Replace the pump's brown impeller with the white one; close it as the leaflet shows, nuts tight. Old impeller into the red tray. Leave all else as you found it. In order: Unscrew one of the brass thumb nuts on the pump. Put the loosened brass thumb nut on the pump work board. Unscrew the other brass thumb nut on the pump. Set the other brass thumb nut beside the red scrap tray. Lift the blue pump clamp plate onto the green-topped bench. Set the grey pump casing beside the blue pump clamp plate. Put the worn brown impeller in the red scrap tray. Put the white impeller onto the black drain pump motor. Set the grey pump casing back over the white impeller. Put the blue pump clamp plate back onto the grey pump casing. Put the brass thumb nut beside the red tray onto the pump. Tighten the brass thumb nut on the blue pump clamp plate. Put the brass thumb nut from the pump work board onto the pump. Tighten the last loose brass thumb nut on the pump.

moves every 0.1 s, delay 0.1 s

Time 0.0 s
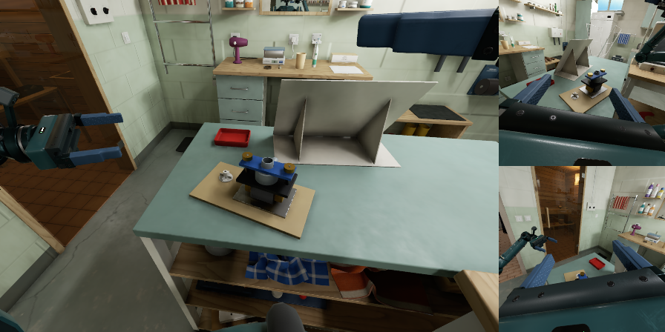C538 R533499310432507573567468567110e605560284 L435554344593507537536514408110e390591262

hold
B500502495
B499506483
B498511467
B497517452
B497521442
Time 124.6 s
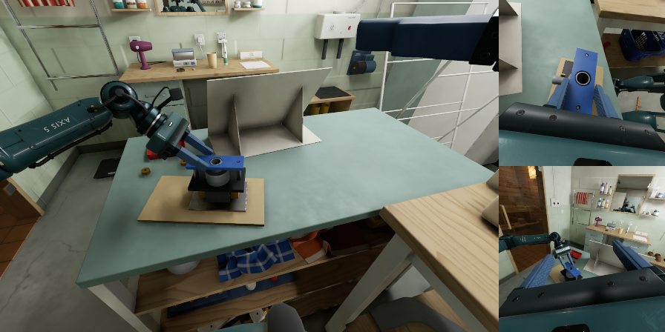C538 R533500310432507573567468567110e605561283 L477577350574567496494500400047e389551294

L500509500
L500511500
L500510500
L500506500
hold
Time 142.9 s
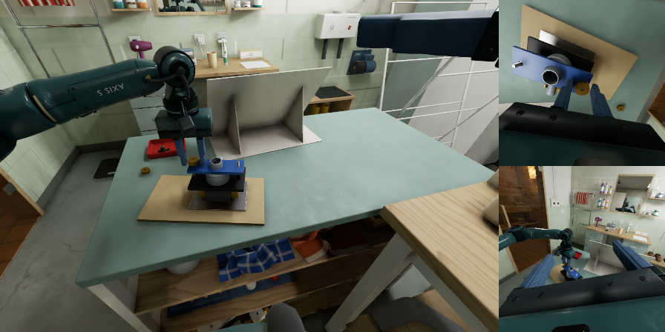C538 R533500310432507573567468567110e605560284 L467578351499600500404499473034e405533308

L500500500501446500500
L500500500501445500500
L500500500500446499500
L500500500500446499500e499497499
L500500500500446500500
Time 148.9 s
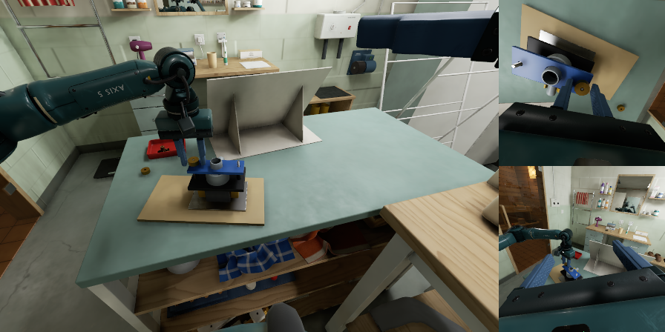C538 R533500310432507573567468567110e605560284 L467579351499600500404499472034e405533308

L500499500500446500500
L500500499500446500500
L500500500500446500500
L500500500500447499500
L500500500500445499500
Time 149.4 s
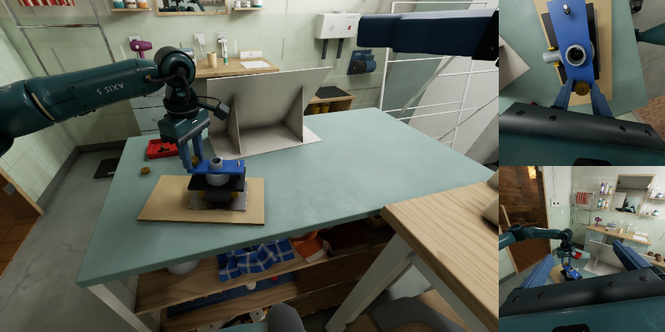C538 R533500310432507573567468567110e605560284 L467578351499600500475500403034e405532308

L500500500500446500500e498495498
L500500500500446500500
L500500500500446500500
L500500500500446500500
L500500500500446500500
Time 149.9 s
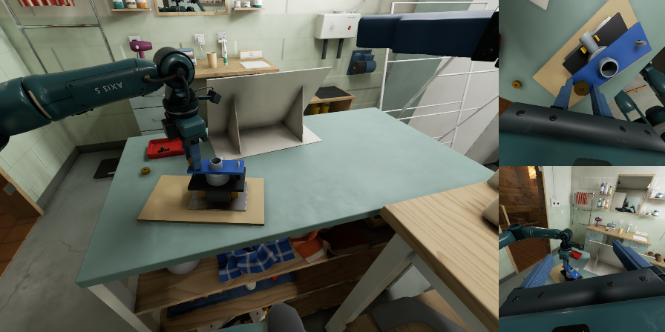C538 R533500310432507573567468567110e605560284 L467579351499600500570501429034e405531307

L500500500500446500500
L500500500500446500500
L500500500500446500500e500494499
L500500500500446500500
L500500500500446500500
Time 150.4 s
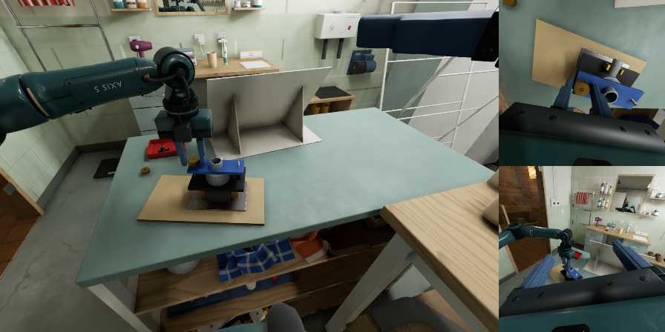C538 R533500310432507573567468567110e605560284 L467579351499600500597501524034e405529307

L500500500500446500500
L500500500500446500500
L500500500500450500500
L500500500500469500500
hold
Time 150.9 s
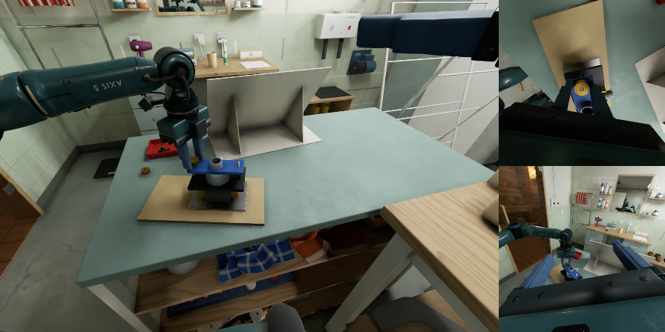C538 R533500310432507573567468567110e605560284 L467579351499600500543500590034e405528307

hold
L500500500500500500500
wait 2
L500500500500507500466
L500500500500516500500
L500500500500532500500
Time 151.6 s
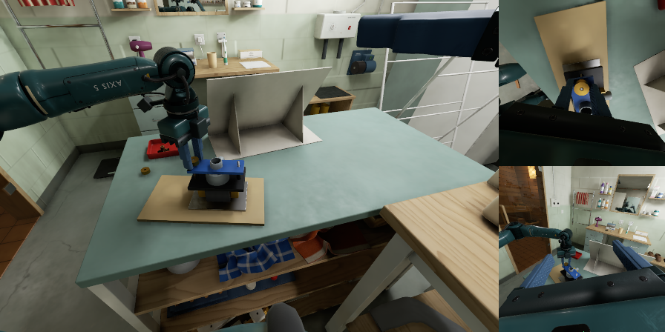C538 R533500310432507573567468567110e605560284 L467579351499600500552500586027e405529307

L500500500500546500500e500500500
L500500500500553500500
L500500500500555500500
L500500500500555500500
L500500500500554500500
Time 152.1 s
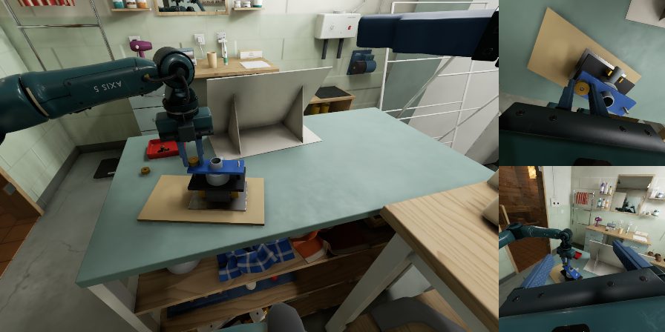C538 R533500310432507573567468567110e605560284 L467579351499600500600501506026e405530307

L500500500500554500500e500501500
L500500500500554500500
L500500500500554500500
L500500500500554500500
L500500500500554500500
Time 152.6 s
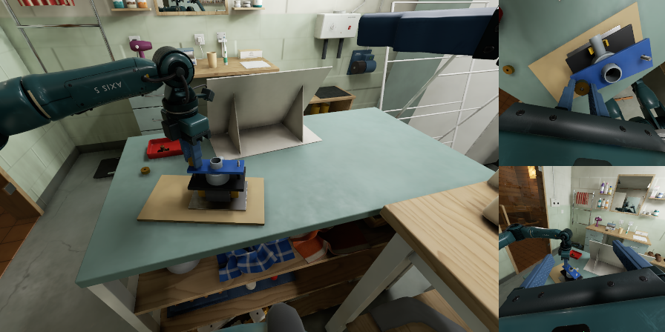C538 R533499310432507573567468567110e605560284 L467578351499600500557500418026e405531307

L500500500500555500500e500499500
L501500500501555500500
L501500500501554500500
L500500500500554500500
L500500500500554500500
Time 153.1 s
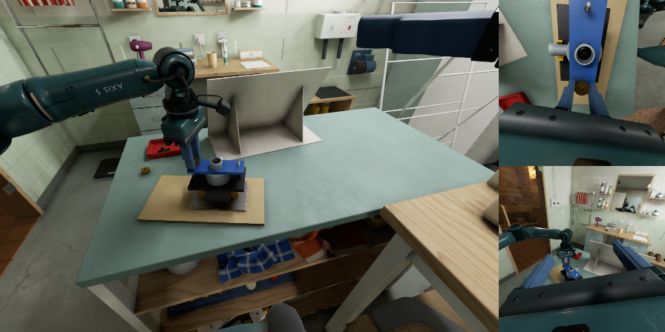C538 R533500310432507573567468567110e605560284 L467579351499600500458499409026e405532308

L500500500500554500500
L500500500500555500500
L500500500501555500500e500499500
L500500500501555500500
L500500500500554500500
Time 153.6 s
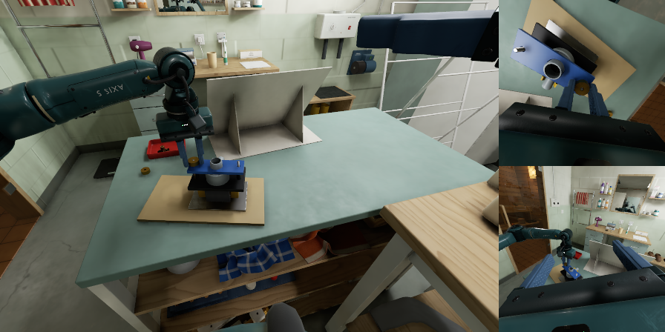C538 R533500310432507573567468567110e605560284 L467579351499600500400499491026e405533308

L500500500500554500500
L500500500500555500500
L500500500500551500500
L500500500500531500500
hold
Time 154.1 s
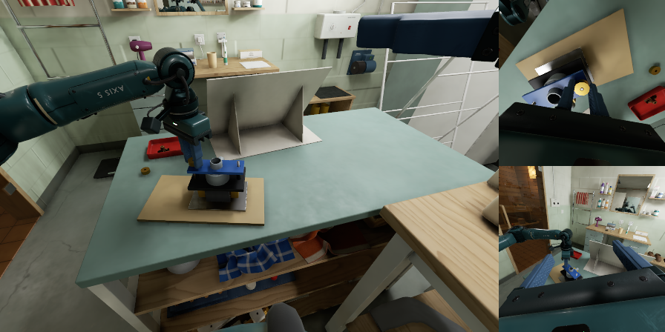C538 R533500310432507573567468567110e605560284 L467579351499600500430500571026e405535308

L500500500500502500500
hold
hold
L500500500500493500510
L500500500500483500508
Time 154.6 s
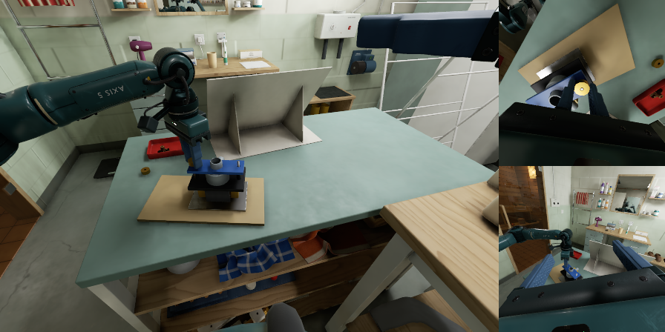C538 R533500310432507573567468567110e605560284 L467579351499600500428500569026e405535308

L500500500500467500500e499496499
L500500500500451500500
L500500500500444500500
L500500500500442500500
L500500500500441500500
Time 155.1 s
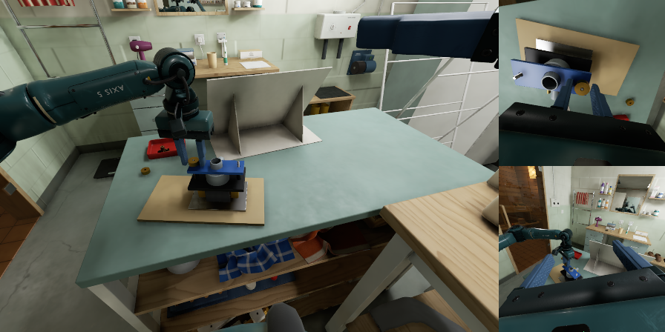C538 R533500310432507573567468567110e605561284 L467579351499600500401499488034e405534308

L500500500500442500500e498496498
L500500500500443500500
L500499500500443500500
L500500500500442499500
L500500500500442499500
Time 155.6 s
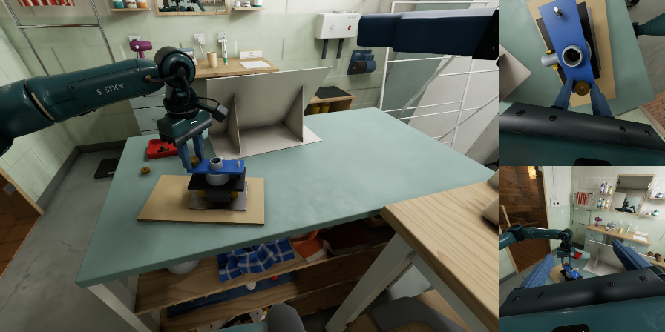C538 R533499310432507573567468567110e605560284 L467579351499600500466500406034e405532308

L500500500500442500500
L500500500500442500500e501495500
L500500500500442500500
L500500500500442500500
L500500500500442500500
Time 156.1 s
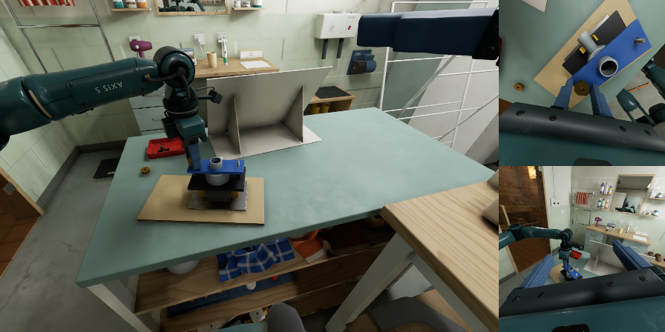C538 R533499310432507573567468567110e605560284 L467579351499600500568501427034e405531308

L500500500500442500500
L500500499500442500500e498495498
L500500500500443500500
L500500500500442500500
L500500500500442500500
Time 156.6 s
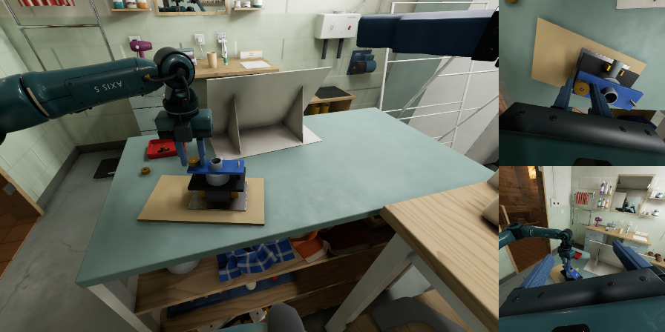C538 R533500310432507573567468567110e605560284 L467579351499600500596501528034e405529307

L500500500500442500500
L500500500500443500500
L500500500500443500500e500495499
L500500500500442500500
L501500500500442500500
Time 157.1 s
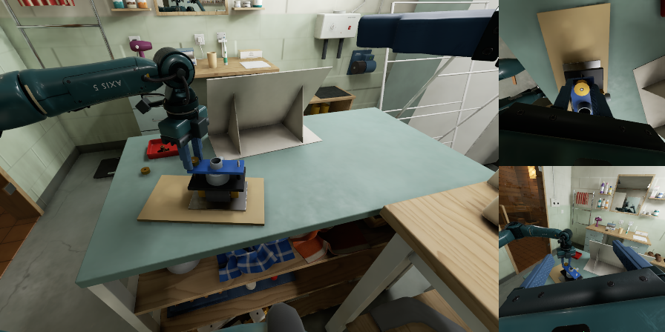C538 R533500310432507573567468567110e605560284 L467579351499600500518500598034e405527307

L501500500500447500500
L500500500500467500500
hold
hold
L500500500500500500500
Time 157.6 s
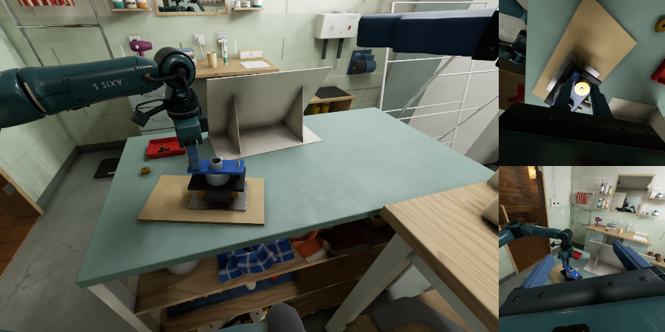C538 R533500310432507573567468567110e605560284 L467579351499600500467499594034e405527307

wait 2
L500500500500507500466
L500500500500516500500
L500500500500532500500
L500500500500546500500e500500500
L500500500500551500500
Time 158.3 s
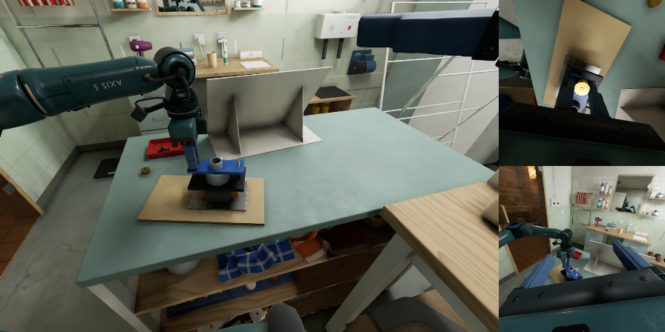C538 R533500310432507573567468567110e605560284 L467579351499600500513500599026e405527307

L500500500500553500500
L500500500500554500500
L500500500500553500500
L500500500500553500500
L500500501500553500500
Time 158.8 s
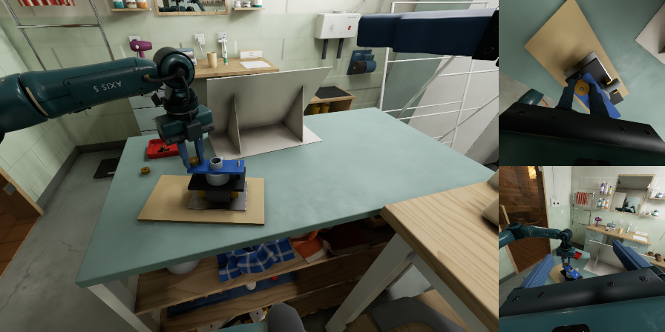C538 R533499310432507573567468567110e605560284 L467579351499600500591501542026e405530307

L500500501500553500500e500500500
L500500501500553500500
L500500501500553501500
L500500501501554500500
L500500501501553500500
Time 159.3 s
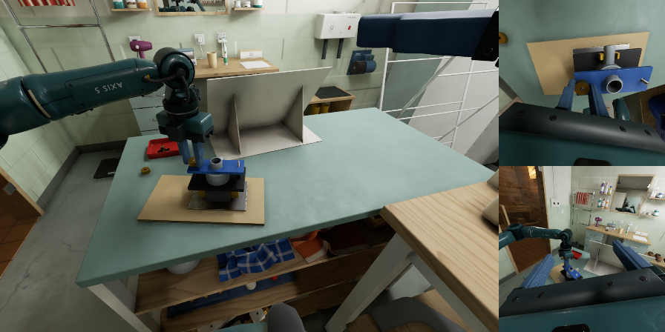C538 R533500310432507573567468567110e605560284 L467579351499600500584500445026e405531307

L500500501500554500500
L501500500500553500500e500500500
L501500500501553500500
L501500500501553500500
L501500500500553500500
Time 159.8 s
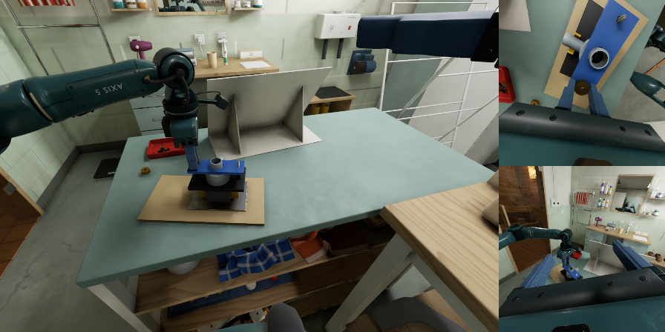C538 R533500310432507573567468567110e605560284 L467579351499600500497500400026e405532308

L501500500500553500500
L501500500501552500500
L501500500501548500500e500500500
L501500500500543500500
L500500500500540500500
